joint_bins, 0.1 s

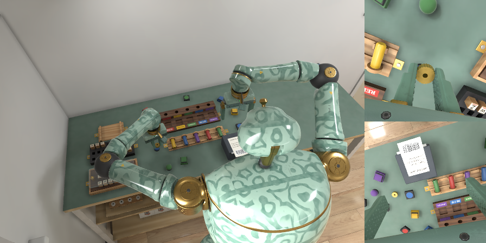R joints 132 19 -96 102 -93 107 -134, 411 -36 319, 0 0 -100, 0 100 0, 110. L joints 105 61 -103 105 119 -97 87, 481 329 112, 0 0 -100, -23 97 1, 23. Torso joints 281. Base. Camera -242 280 1140, 63 -8 -77, -20 -98 -6

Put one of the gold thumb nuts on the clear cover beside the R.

128 128 128 128 128 128 128 255 128 128 128 128 128 128 128 34 128 131 144 136
